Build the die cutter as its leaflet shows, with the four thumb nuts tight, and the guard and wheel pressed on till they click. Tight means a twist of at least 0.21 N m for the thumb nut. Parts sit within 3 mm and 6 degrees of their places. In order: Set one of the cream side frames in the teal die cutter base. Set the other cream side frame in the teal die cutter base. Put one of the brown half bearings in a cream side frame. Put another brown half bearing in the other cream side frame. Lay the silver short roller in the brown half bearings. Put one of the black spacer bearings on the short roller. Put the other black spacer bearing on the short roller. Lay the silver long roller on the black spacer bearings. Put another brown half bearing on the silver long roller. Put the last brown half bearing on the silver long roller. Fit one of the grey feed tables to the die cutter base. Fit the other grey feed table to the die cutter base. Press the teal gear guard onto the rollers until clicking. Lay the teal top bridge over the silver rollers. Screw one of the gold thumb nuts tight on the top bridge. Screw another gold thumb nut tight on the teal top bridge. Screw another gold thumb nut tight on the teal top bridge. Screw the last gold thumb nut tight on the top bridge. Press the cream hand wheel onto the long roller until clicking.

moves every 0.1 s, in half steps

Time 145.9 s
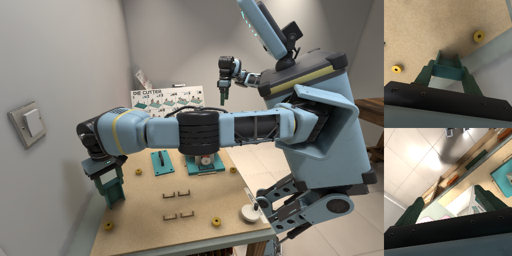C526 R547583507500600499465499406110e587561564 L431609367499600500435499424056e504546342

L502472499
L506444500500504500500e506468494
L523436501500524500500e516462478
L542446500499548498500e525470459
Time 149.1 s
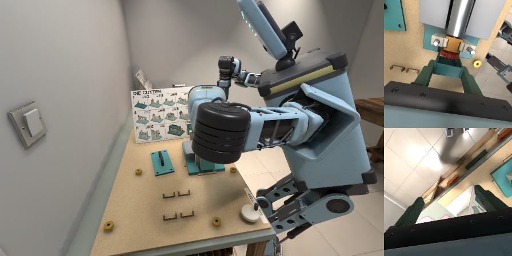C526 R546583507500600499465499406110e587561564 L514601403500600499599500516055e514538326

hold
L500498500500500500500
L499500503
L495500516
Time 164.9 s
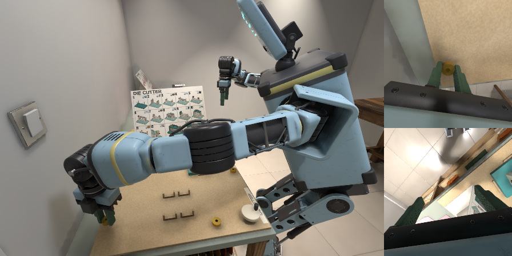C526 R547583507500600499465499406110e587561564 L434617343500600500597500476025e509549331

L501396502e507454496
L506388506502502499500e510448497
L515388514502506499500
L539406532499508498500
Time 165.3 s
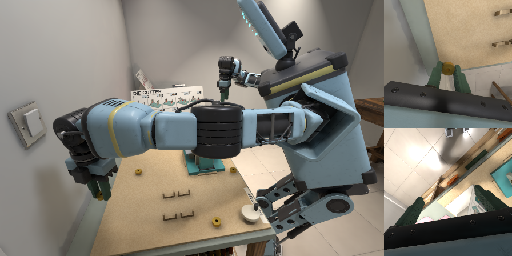C526 R547583507500600499465499406110e587561564 L437593346500600500596501473025e512538329

L563428556499510498500
L582460569500510500500
L590484575500510500500
L591498579501510497500
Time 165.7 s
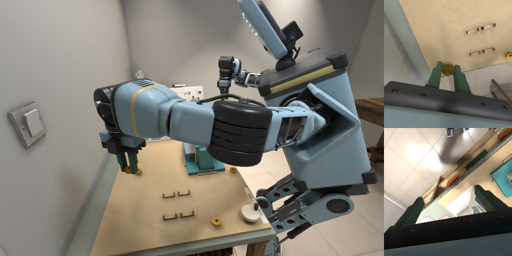C526 R547583507500600499465499406110e587561564 L455585361499600499594501466025e520535319

L592502581501510497500
L594502580502510499500
L594500580502510499500
L594500580501510497500
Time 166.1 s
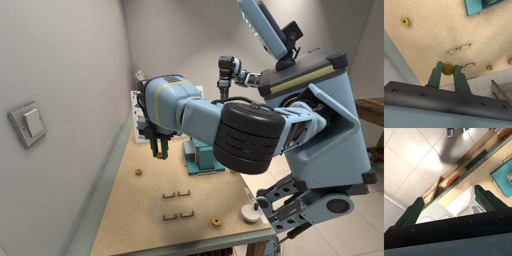C526 R547583507500600499465499406110e587561564 L476585378499600500591501459025e523535316

L594500580501510497500
L592502581501510497500
L592502582501510497500
L594502582500510500500
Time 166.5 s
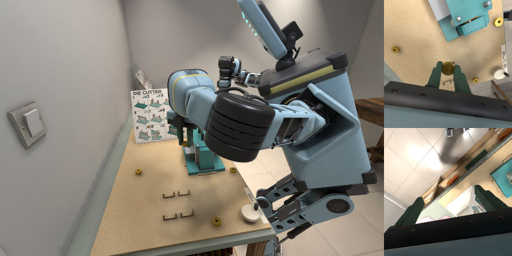C526 R547583507500600499465499406110e587561564 L493585393500600500588500453025e520532320

L596500581502510499500
L593502578501510497500
L588508575501510497500
L563526556
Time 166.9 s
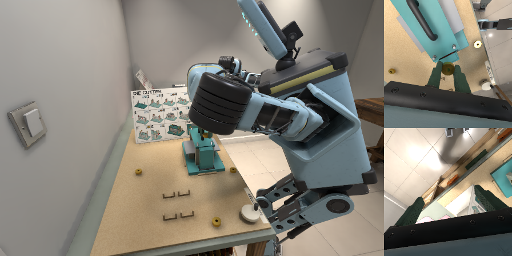C526 R547583507500600499465499406110e587561564 L515586411499600499584501445025e513526333

L535540531501504497500e483496534
L514532512e491502518
L506510505
hold
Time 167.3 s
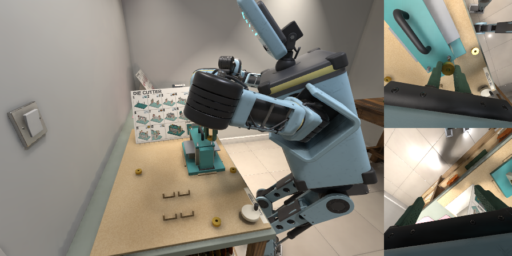C526 R547583507500600499465499406110e587561564 L518592414500600500583500445025e511526337

L500500500
L500500500500498500500
L502504506500490500500
L505506509500484500500
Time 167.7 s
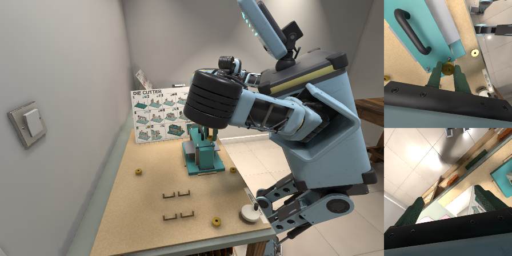C526 R547583507500600499465499406110e587561564 L519592415500600500586500449025e511526338

L507504510500482500500
L507502510501482502500
L504502507
L501502502500496500500
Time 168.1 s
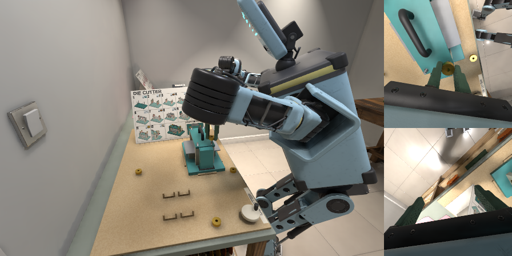C526 R547583507500600499465499406110e587561564 L520593416499600500590501457025e510525340

L500502500
L500502500
L500502500
L500504500
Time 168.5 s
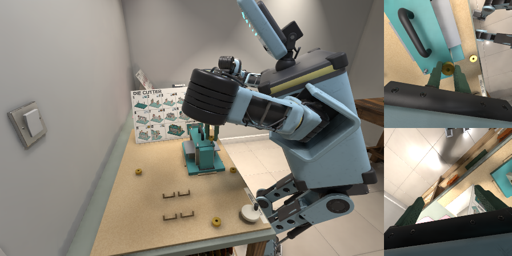C526 R547583507500600499465499406110e587561564 L520593416499600500591501458025e510526340

hold
hold
L500502500
hold
L500502500
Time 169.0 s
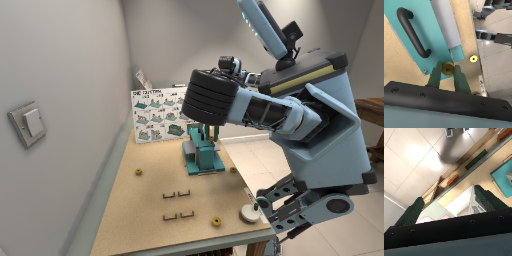C526 R547583507500600499465499406110e587561564 L520594416499600500591500458025e510526341

L500502500
hold
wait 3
L500502500
L500504500
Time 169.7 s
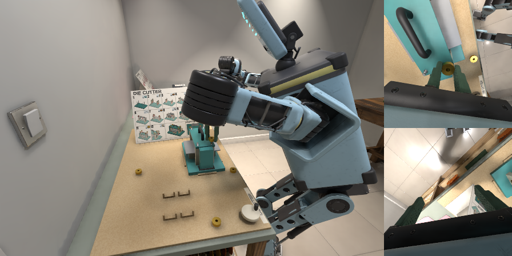C526 R547583507500600499465499406110e587561564 L520594416499600500591501458025e510526341

hold
hold
L500502500
hold
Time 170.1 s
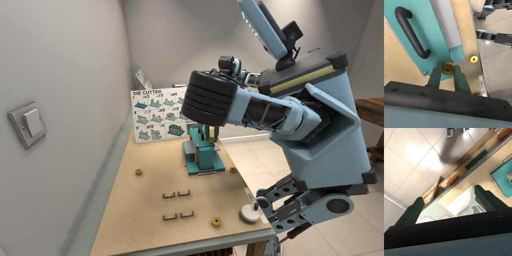C526 R547583507500600499465499406110e587561564 L520595416499600500591500458025e509526341

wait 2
L500500500
L500502500
L500504500
hold
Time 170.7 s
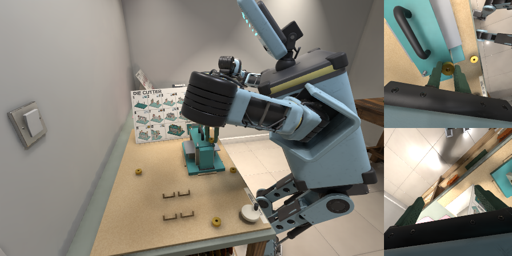C526 R547583507500600499465499406110e587561564 L520596416499600500591500458025e509527341

hold
L500502500
hold
hold
hold
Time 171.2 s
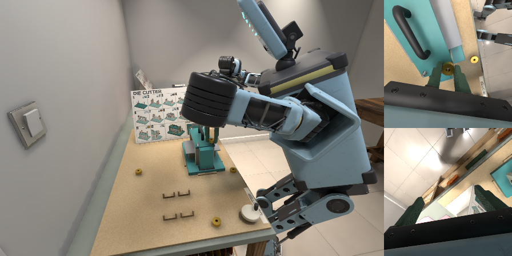C526 R547583507500600499465499406110e587561564 L520596416499600500591500458025e509527341

L500502500500546500500
L500506500498594501500
L500504500498608501500e495514504
L500502500500608500500
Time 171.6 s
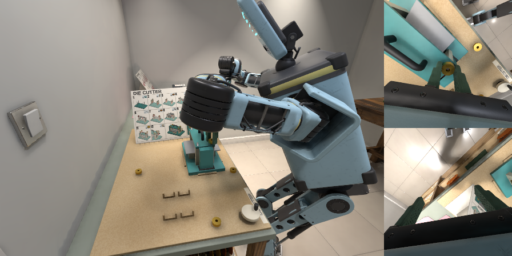C526 R547583507500600499465499406110e587561564 L520597416499600500555500417025e508529341

L500502500500610500500
L500502500498610501500e496510499
L500502500498608501500
L500502500498608501500
